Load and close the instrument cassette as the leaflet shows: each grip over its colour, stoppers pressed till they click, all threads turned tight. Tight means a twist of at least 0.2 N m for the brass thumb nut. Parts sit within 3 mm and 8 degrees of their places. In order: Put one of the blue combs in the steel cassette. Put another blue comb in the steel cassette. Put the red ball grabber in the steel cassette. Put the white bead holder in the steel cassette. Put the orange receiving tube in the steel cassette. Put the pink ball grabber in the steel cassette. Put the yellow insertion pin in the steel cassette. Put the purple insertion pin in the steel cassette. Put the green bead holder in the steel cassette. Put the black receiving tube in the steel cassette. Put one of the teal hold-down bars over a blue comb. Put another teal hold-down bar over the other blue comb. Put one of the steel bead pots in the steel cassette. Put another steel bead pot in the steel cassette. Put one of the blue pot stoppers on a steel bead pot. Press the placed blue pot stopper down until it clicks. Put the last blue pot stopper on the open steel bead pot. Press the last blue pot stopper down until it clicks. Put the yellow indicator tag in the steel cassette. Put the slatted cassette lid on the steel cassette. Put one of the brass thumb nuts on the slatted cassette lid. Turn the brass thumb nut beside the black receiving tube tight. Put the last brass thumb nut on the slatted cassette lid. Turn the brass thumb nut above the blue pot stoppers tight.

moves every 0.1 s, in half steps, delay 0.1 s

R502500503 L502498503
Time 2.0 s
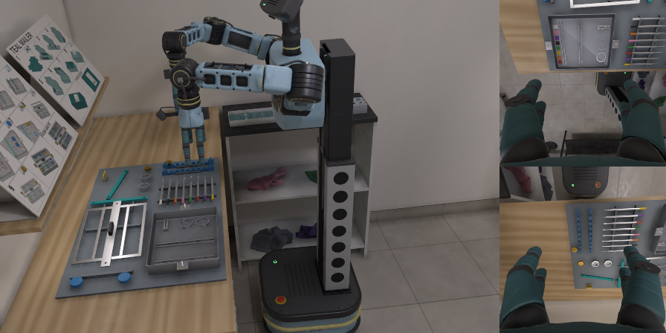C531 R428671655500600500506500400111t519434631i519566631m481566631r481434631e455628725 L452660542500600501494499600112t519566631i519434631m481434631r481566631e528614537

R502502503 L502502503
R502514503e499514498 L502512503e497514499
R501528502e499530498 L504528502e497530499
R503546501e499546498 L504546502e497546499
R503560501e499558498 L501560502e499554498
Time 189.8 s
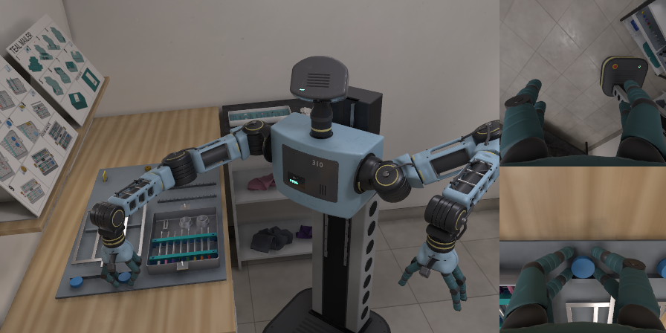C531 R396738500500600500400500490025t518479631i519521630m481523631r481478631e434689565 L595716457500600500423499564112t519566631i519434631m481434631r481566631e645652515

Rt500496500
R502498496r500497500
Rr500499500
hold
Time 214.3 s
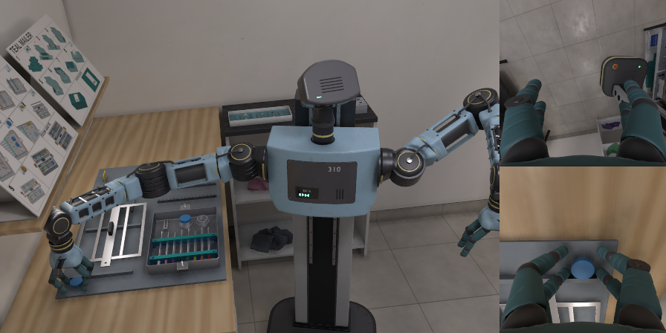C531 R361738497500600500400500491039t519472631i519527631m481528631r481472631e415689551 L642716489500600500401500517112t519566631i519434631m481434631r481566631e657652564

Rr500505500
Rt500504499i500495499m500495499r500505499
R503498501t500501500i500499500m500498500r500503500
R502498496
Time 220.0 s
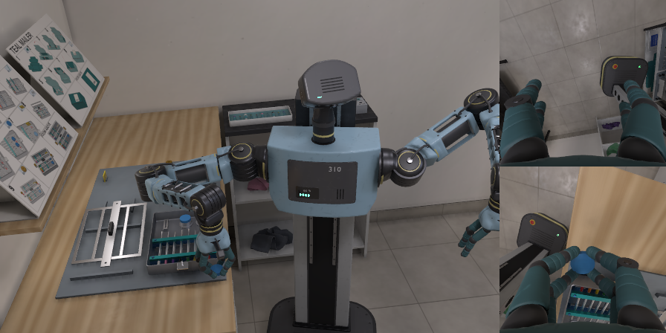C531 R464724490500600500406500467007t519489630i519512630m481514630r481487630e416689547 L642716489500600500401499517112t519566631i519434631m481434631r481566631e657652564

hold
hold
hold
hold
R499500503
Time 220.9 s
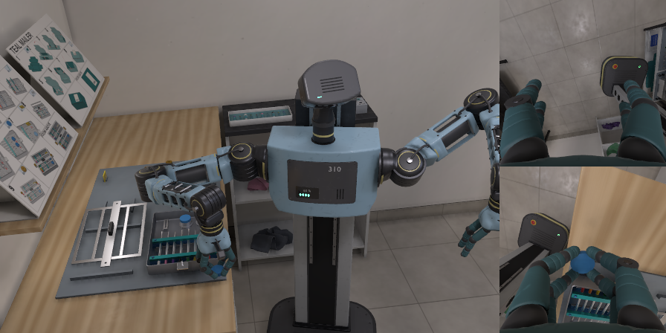C531 R464724491500600500406500467007t520489630i519513630m481513630r481487630e416689547 L642716489499600500401499517112t519566631i519434631m481434631r481566631e657652564

B473492479
B459489468
B449486460
B442484456
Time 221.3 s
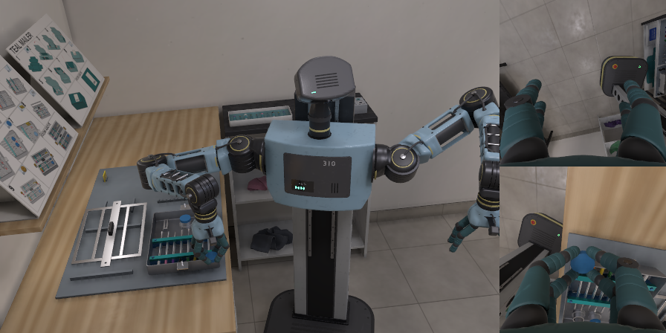C531 R456724514500600500403500475007t520489630i519513630m481513630r481487630e413689574 L634716497499600500403499525112t519566631i519434631m481434631r481566631e654652571

B440484454
R499500498 B442485455
B448486459
B457489466
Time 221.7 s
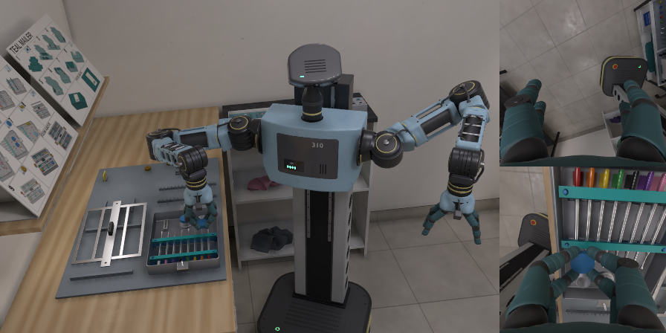C531 R448724547501600500401501486008t520489630i519513631m481513630r481487630e413689607 L623716510500600500407500536112t519566631i519434631m481434631r481566631e652652579

B470492476
B484496488
hold
hold
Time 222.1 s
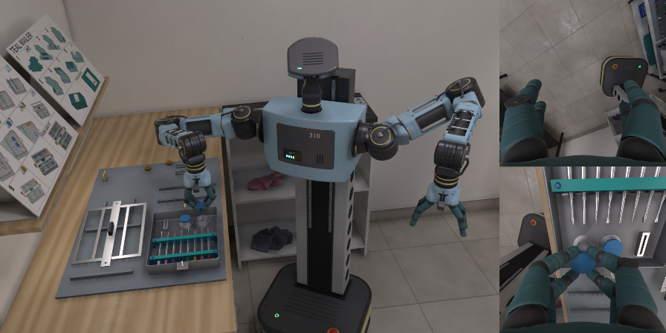C531 R446723565500600500400500492008t520489630i519513631m481513630r481487630e415689631 L618716518500600500409500542112t519566631i519434631m481434631r481566631e651652585

hold
hold
hold
R499512506506500501500
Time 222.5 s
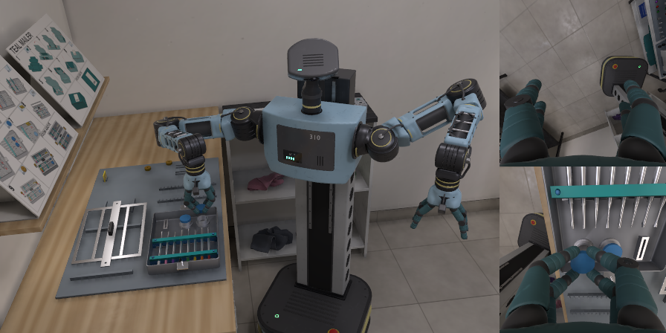C531 R446724563500600500400500492008t520488630i519513631m481513630r481487630e415689630 L618716516500600500409499542112t519566631i519434631m481434631r481566631e651652584

R498524501511498502500t498510496i501480490m501484492r501518491
R497536499517498503500
R498536501517498503500
R498528504514498503500
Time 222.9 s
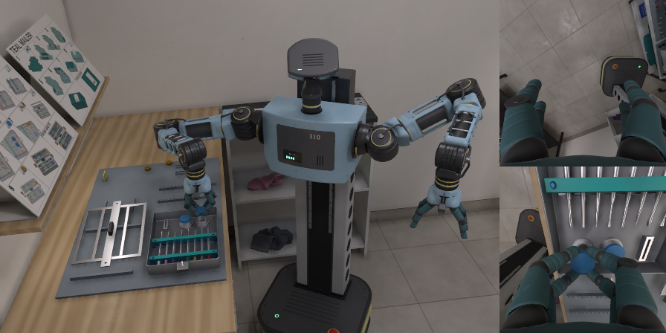C531 R446728564499600508400500491008t519488630i519513631m481513630r481487630e415691627 L618716516500600500409499542112t519566631i519434631m481434631r481566631e651652585

Ri501480490m501484493r501518492
hold
R501500502500500500500
hold
hold
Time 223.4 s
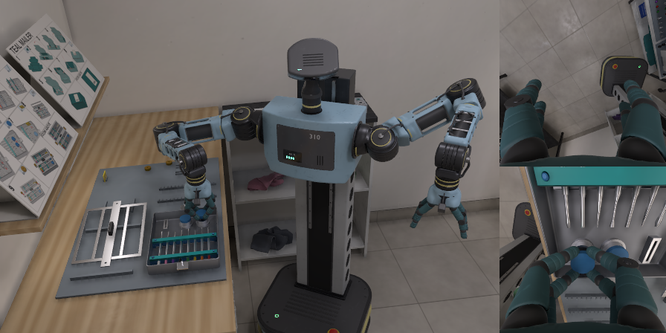C531 R446730564499599511400500491008t519488630i519513631m481513630r481487630e415692626 L618716516500600500409499542112t519566631i519434631m481434631r481566631e651652585

hold
R501504502
R500508500
R500510500
R500508500
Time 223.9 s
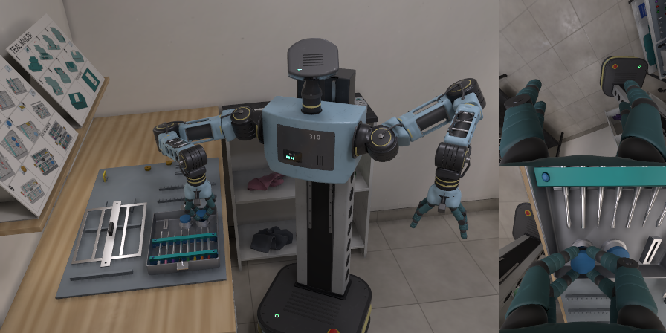C531 R446731564499599511400500491009t519488630i519513631m481513630r481487630e415692626 L618716516500600500409499542112t519566631i519434631m481434631r481566631e651652585

R500506500
R502504499497500499500
R500504500492500498500
R499504503486500500500
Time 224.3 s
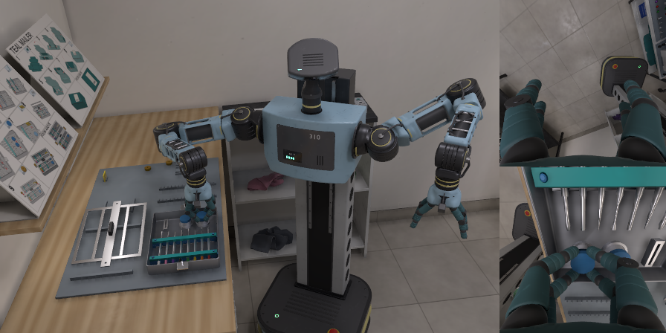C531 R446732563499599510400500491009t519488630i519513631m481513630r481487630e415692626 L618716516500600500409499542112t519566631i519434631m481434631r481566631e651652585

R500504507483500500500
R500502507484500499500
hold
R499500503494500499500
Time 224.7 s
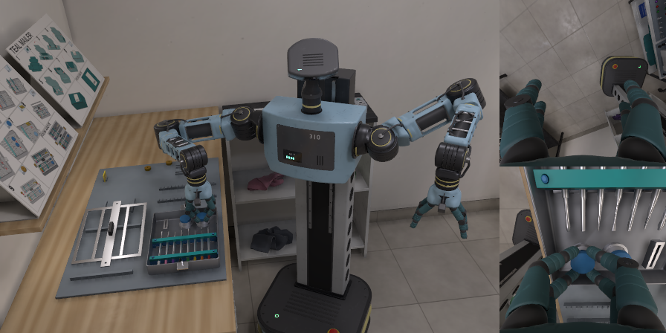C531 R446733564499600502400499491009t519487630i519513631m481513630r481487630e415691632 L618716516500600500409499542112t519566631i519434631m481434631r481566631e651652585

hold
Ri501480490m501485493r501518492
hold
hold
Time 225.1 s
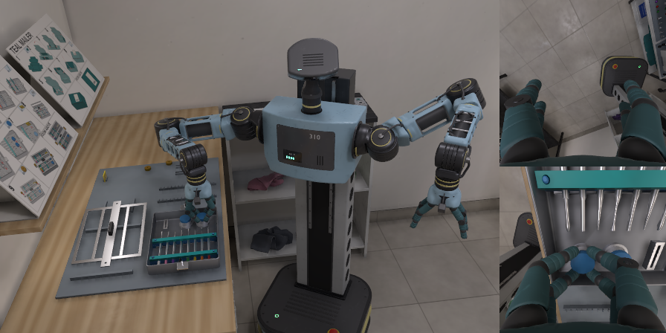C531 R446733564499600501400500491009t519487630i519513631m481513630r481487630e415691632 L618716516500600500409499542112t519566631i519434631m481434631r481566631e651652585

Rt500506498i501489496m501492497r501509497
Rt500501500i500499500m500501500r500499500
Rt500498500i500502500m500502500r500498500
Rt500496500i500504500m500504500r500497500
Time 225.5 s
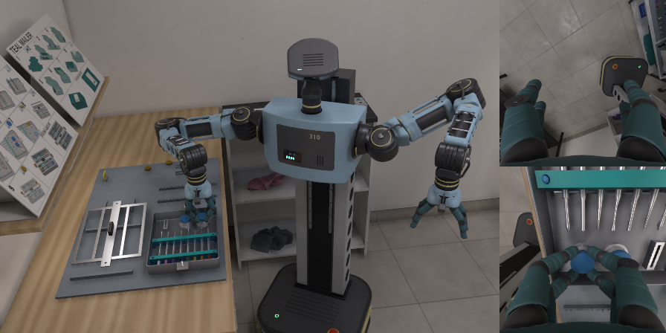C531 R446733564499600501400500491011t519487631i519514631m481514630r481486631e415691632 L618716516500600500409499542112t519566631i519434631m481434631r481566631e651652585

Rt500495500i500504500m500504500r500497500
Ri500503500m500503500
Rm500502500r500498500
Ri500502500m500501500r500498500
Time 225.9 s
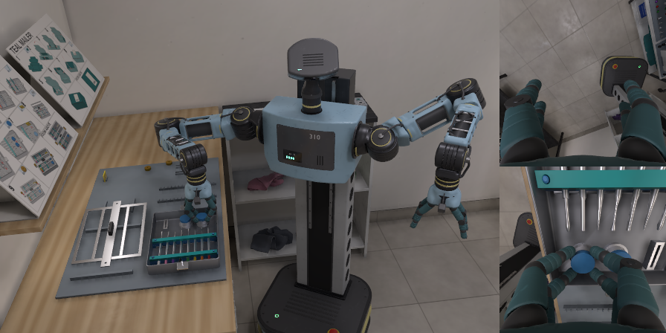C531 R446733564499600501400500491021t519481631i519519631m481519630r481482631e415691632 L618716516500600500409499542112t519566631i519434631m481434631r481566631e651652585

R501494502t499499500r500498500
R499486503m500501501
R499478503t500499500
R499474503t500499500m500501501r500499500
R501478502
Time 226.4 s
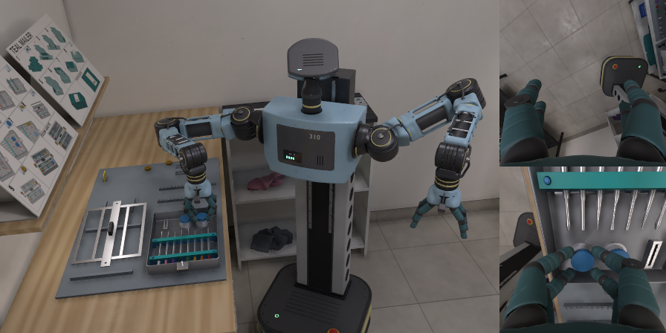C531 R445731564499600501400499491023t519480631i519520631m481520631r481480631e415690632 L618716516500600500409499542112t519566631i519434631m481434631r481566631e651652585

R501486502
hold
hold
Rt500505500i500494500m500494500r500505500
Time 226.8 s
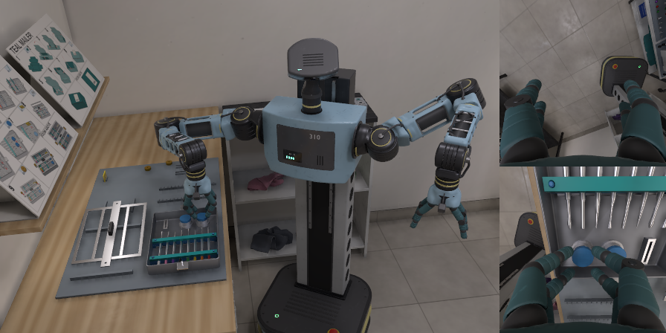C531 R446729564499600501400499491024t519480631i519520631m481520631r481480631e415690632 L618716516500600500409499542112t519566631i519434631m481434631r481566631e651652585

hold
Rt500505500i500494500
Rt500505500i500494500m500494500r500505500
Rt500505500i500494500m500494500r500505500
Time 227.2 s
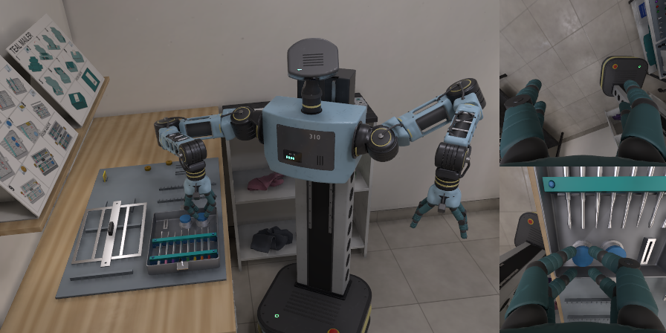C531 R446729564499600501400500491014t519484631i519515631m481515631r481484631e415690632 L618716516500600500409499542112t519566631i519434631m481434631r481566631e651652585

Rt500505500i500494500m500494500r500505500
Rt500505500i500494500m500494500r500505500
Rt500505500i500494500m500494500r500505500
Rt500505500r500505500
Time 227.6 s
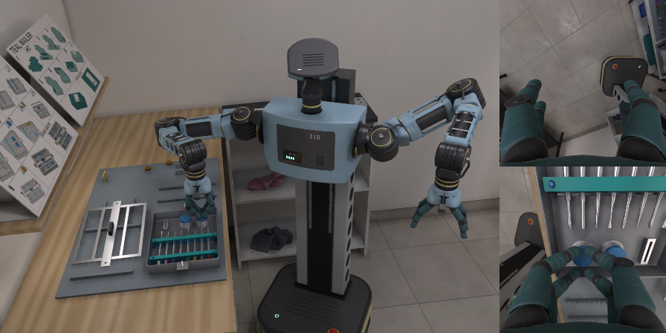C531 R446729564499600501400500491001t519490631i519508631m481509631r481489631e415690632 L618716516500600500409499542112t519566631i519434631m481434631r481566631e651652585

Rt500504500r500505500
Rt500503499i500494498m500495498r500504499
R499504503t500504498i500492497m500493497r500506498
R501508502t500504498
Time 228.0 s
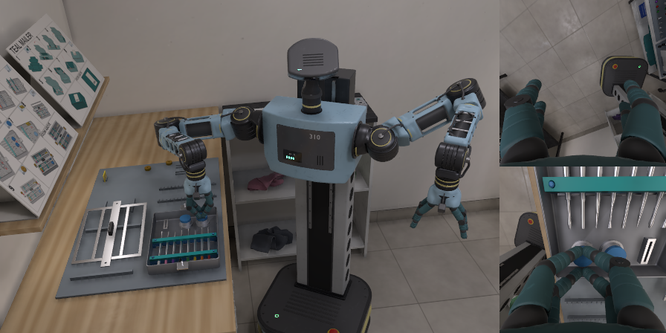C531 R446729564499600501400500491000t519493631i519506632m481506632r481493632e415690632 L618716516500600500409499542112t519566631i519434631m481434631r481566631e651652585

R501512502t500505498r500506497
R501516502
R499520503
R499524503t500504498i500494497r500505498
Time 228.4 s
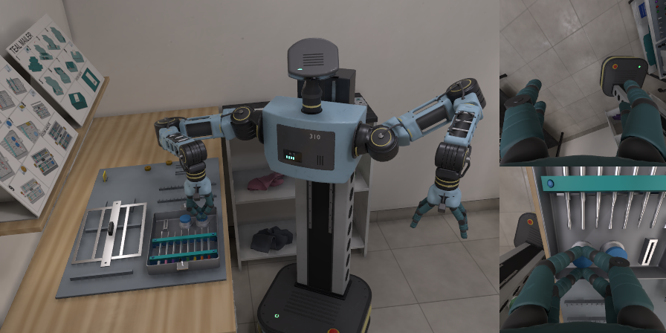C531 R446730564499600500400499491000t519493631i519505632m481505631r481493631e415690632 L618716516500600500409499542112t519566631i519434631m481434631r481566631e651652585

R499528503t500508496i500488494m500488494r500511495
R499528503t500512494i500483491m500483491r500516492
Ri500482491r500517492
hold
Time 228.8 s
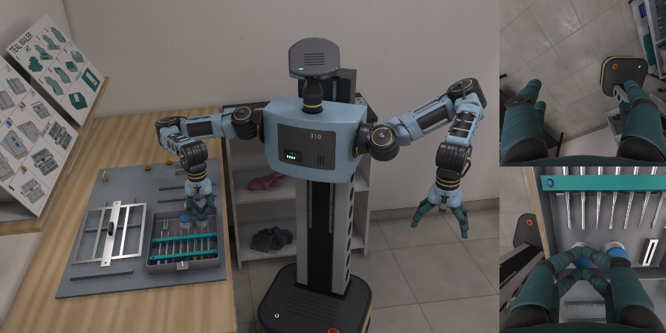C531 R446730564499600499400499491000t519494630i519505631m481505631r481494631e415690632 L619716517499600500409499542112t519566631i519434631m481434631r481566631e651652585

R494502499500500500500r500516492
hold
hold
hold
hold
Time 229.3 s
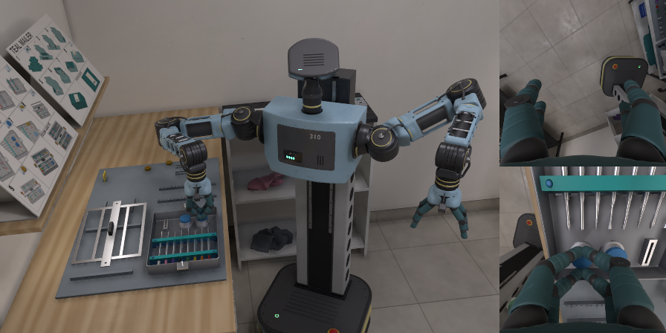C531 R445730564499600500400499491000t519494631i519505631m481504631r481494631e415690632 L619716516500600500409499542112t519566631i519434631m481434631r481566631e651652585

R498502501 L498500501
hold
R500500500502500499500
R500496500i500483491
R500484500
R498472504502500499500t500511495
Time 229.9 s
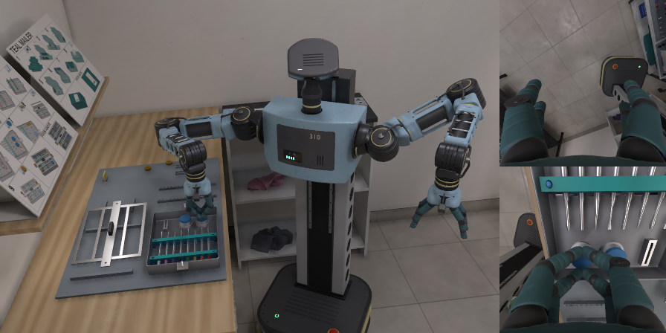C531 R445729564499600500400499491000t519494631i519505631m481504631r481494631e415690632 L618716516500600500409499542112t519566631i519434631m481434631r481566631e651652585

R481458518500500500500
R457450537499500503500
R427460560499500506500t500506498i500491496m500491496r500508497
R404474576500500507500t500503499i500495498m500496498r500504498
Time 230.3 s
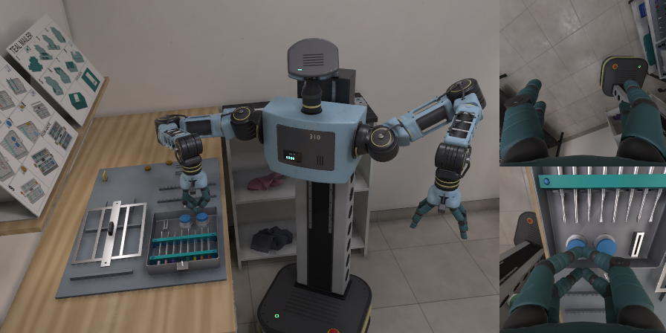C531 R440723568498600500400498491000t519494631i519505631m481505631r481493631e415687637 L618716516500600500409499542112t519566631i519434631m481434631r481566631e651652585

R392492587500500507500t500500499i500499498m500499499r500501499
R386502591500500510500t500494500i500505500m500506500r500495500
R386508591500500510500t500491500i500510500m500511500r500491500
R384510593500500510500t500494500i500507500m500507500r500495500
